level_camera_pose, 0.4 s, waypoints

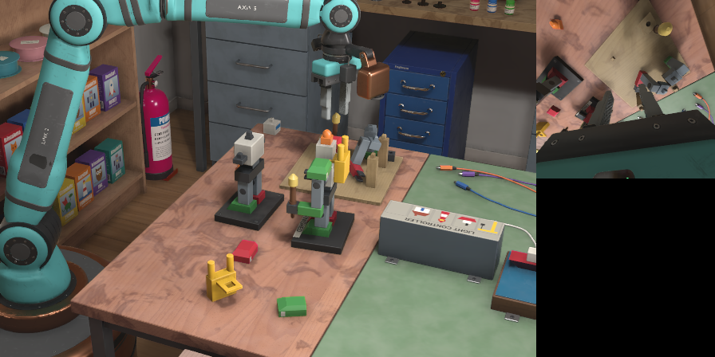R 147 773 1746, -1 100 -9, 76 7 65, 45. Camera 937, 0 48 88, 100 0 0
R537693687499600491576507565045

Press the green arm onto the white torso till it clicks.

R552698699498599488600502500045
